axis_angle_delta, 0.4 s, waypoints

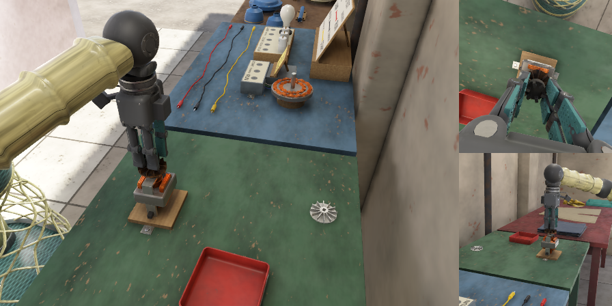R 684 45 936, 0 -1 -100, -10 100 -1, 31. Camera 1027 -427 1389, -27 73 -63, 94 35 0

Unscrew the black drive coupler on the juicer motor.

position: 0.0 0.1 0.0; rotation: 0.00 0.02 1.00 48.7; gripper: 2.2
